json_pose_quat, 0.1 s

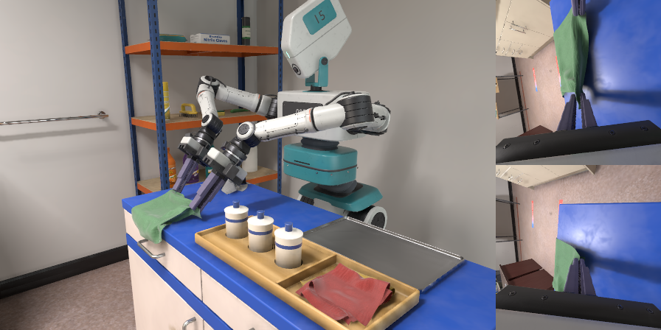R 597 -126 42, 63 12 -77, -77 1 -64, 2. L 636 68 42, 62 -18 -77, -78 1 -63, 11. Base. Camera 1114 934 404, -59 -77 -24, -79 61 -1
{"right": {"position": [0.597, -0.126, 0.042], "rotation": [0.279, -0.676, 0.653, -0.198], "gripper": 0.002}, "left": {"position": [0.636, 0.068, 0.042], "rotation": [0.176, -0.640, 0.688, -0.294], "gripper": 0.011}, "base": [0.000, 0.000, 0.000]}

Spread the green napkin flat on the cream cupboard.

{"right": {"position": [0.575, -0.124, 0.041], "rotation": [0.271, -0.679, 0.655, -0.192], "gripper": 0.005}, "left": {"position": [0.614, 0.070, 0.041], "rotation": [0.172, -0.642, 0.689, -0.288], "gripper": 0.005}}
